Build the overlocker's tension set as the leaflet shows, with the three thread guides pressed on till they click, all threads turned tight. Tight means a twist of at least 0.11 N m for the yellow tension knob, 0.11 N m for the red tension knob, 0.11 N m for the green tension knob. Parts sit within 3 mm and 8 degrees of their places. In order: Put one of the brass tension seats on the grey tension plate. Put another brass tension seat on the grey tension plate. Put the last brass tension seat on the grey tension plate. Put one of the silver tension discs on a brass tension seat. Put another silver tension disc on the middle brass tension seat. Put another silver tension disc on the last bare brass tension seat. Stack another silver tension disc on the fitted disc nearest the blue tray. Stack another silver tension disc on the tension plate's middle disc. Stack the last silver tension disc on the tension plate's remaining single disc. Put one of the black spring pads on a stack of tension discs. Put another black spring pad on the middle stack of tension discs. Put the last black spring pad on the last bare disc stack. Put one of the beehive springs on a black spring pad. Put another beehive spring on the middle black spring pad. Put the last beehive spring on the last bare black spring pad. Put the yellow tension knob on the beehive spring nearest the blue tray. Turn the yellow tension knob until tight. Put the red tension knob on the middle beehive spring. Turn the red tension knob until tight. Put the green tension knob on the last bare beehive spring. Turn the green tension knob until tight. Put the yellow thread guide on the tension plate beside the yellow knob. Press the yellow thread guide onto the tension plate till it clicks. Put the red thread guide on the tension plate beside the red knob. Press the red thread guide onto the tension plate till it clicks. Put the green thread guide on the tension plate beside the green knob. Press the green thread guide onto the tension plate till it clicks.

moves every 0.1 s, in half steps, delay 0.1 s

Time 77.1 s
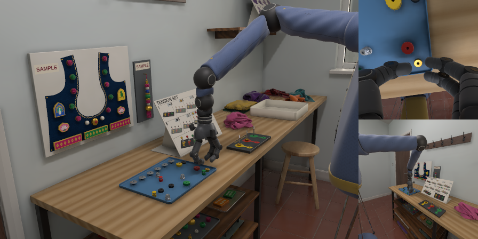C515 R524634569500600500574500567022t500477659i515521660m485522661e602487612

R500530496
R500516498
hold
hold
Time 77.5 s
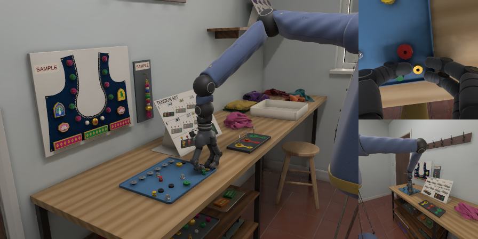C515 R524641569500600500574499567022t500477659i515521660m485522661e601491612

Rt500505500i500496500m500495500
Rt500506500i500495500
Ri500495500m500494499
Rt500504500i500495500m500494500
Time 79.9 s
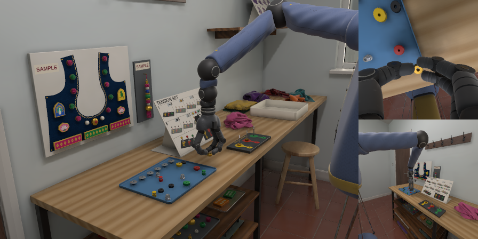C515 R529624575500600500588500548007t500482659i515506659m485517661e613482616

R562484579500564498500e590512531
R562492579500570498500e586516527
R560496579500574500500e588520525
R562496579500576500500e587520521
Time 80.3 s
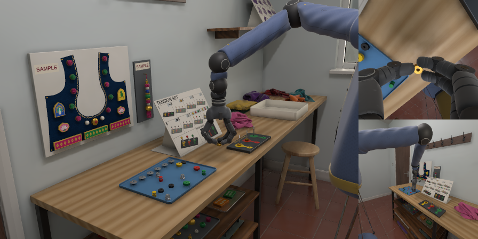C515 R543620593500600500600500502007t500482659i515506659m485517661e633483623

R564496579502578498500e585522519
R562496581502580498500e579522515
R562498581500582498500e575520510
R564498579500582498500e576522508
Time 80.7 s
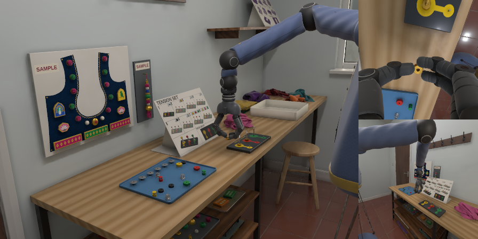C515 R556620611500600500583500445007t500482659i515506659m485517661e652487627

R562496579502580500500e576524506
R562496579502578500500e568522504
R564498579502578498500e562520501
R562498579502576498500e558518499
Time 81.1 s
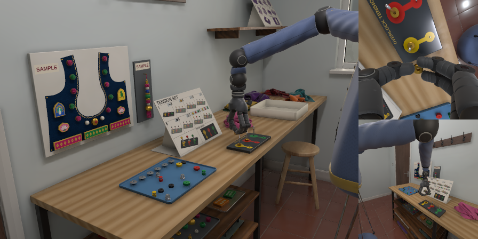C515 R570620630500600499536500407007t500482659i515506659m485517661e670491628

R562496579502572498500e552520498
R562494581502568500500e548520498
R562496579502562500500e548514496
R560498573500554500500e539514495
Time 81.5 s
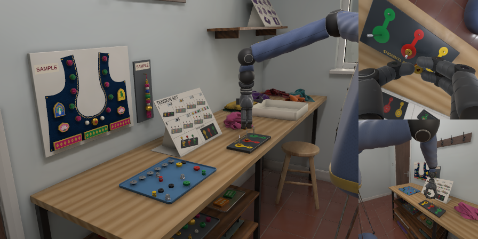C515 R584620648500600500481500402007t500482659i515506659m485517661e683494628

R555496569500546500500e530514496
R543496558502534498500
R536500545502524498500
R526506530502516498500
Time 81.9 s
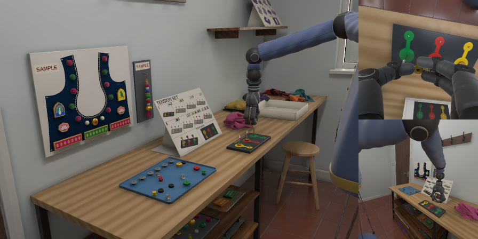C515 R596620664500600499448499415007t500482659i515506659m485517661e691497627

R516506519502510500500
R507502507
R504498500
hold
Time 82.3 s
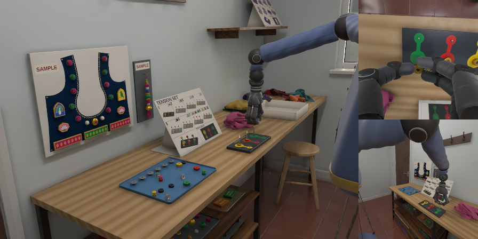C515 R600622669500600500440499420007t500482659i515506659m485517661e693498626

hold
R498500498
R496504498
R498506498
R500506498
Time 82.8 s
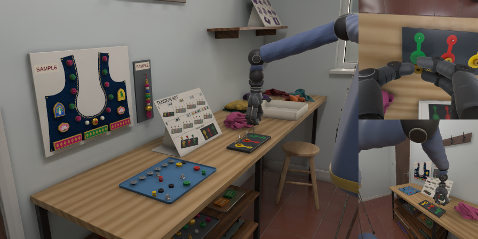C515 R600622669500600500441500420007t500482659i515506659m485517661e692498627

R500506496
R500506496
R500512496
R500516498
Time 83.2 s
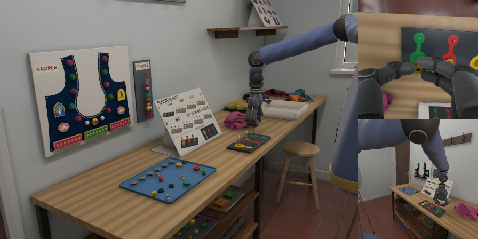C515 R600625669500600500441500420007t500482659i515506659m485517661e691499627

R500522498
R500526496
R500528496e486508503
R500526496
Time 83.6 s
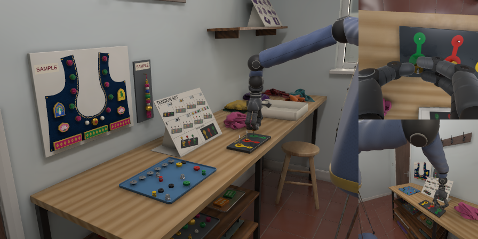C515 R600630669500600500441500420007t500482659i515506659m485517661e690502627

R500522496
R500518496
R500514496
R502508496
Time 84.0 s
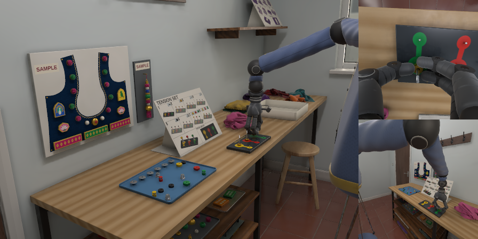C515 R599636669500600500441500420007t500482659i515506659m485517661e688503627

hold
R500498498
hold
hold
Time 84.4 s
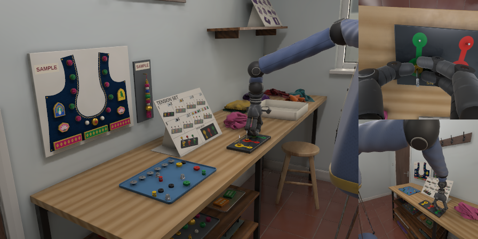C515 R600638669500600500441500420007t500482659i515506659m485516661e688504628

Rt500501500m500498499
Rt500499500m500499500
Rt500498500i500502500m500502500
Rt500497500i500503500m500503500
Rt500495500i500509500m500506500
Rt500492500i500517501m500509500
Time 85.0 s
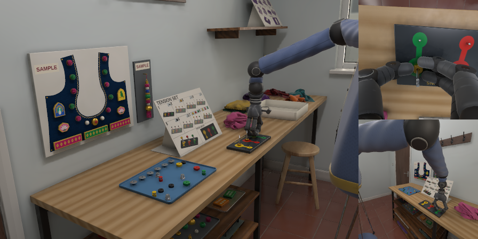C515 R599638669500600500441500420011t500479659i515508659m485518661e688504628

Rt500495500m500506500
hold
Ri500504500m500501499
Rm500500499
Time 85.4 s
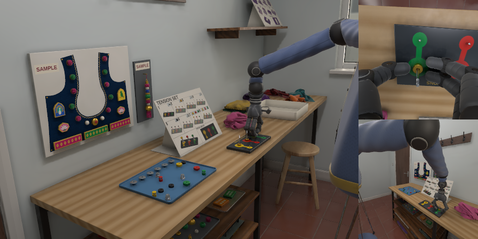C515 R599638669500600500441500420028t500473659i515524660m485525661e688504628

hold
hold
R500488496
R500474496
R500458498
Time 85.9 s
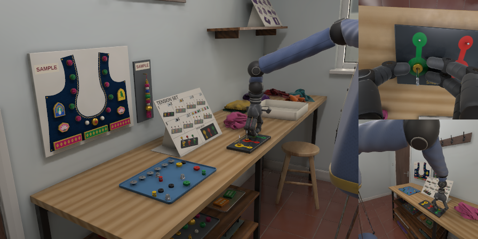C515 R599637669500600500441500420029t500473659i515525660m485525660e688503627

R500442496
R498436496
R496440496e500476498
R487452489500504498500e488482501
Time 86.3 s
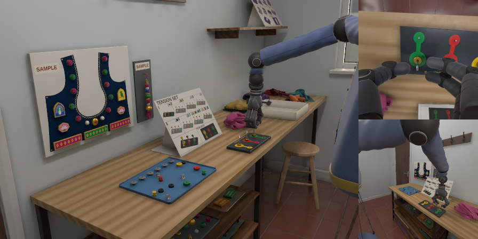C515 R599625669499600500441500420029t500473659i515525660m485525660e692500627

R470464475500506498500e474488504
R451476462500508498500
R434482452500512500500
R424488446500516500500
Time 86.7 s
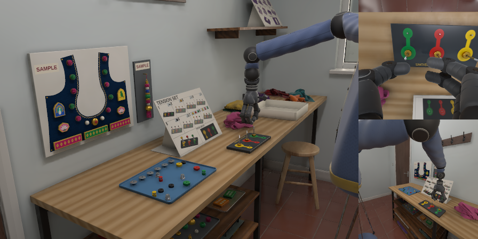C515 R591618663500600500436500423029t500473659i515525660m485525660e688496627

R417492439500518500500e433496507
R415496437500520500500e425498506
R413494437500520500500e425500504
R413496437498522500500e426502502
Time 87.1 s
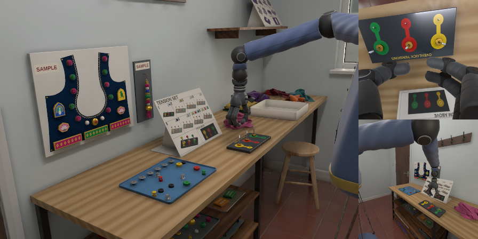C515 R573617651500600501426501433029t500473659i515525660m485525660e674495628

R413496437500524502500e422506500
R413496439500524502500
R413498437500526500500
R413498437500526500500
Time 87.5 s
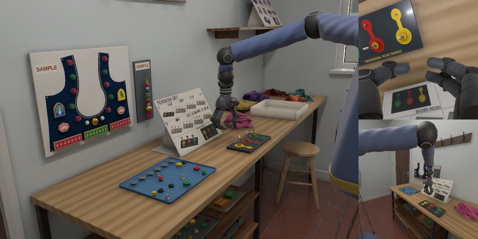C515 R553617638500600500415500447029t500473659i515525660m485525660e657495628

R413496437500526502500e415506489
R415498437500526502500
R413496439500526502500e409494481
R415496439500526500500e410486477
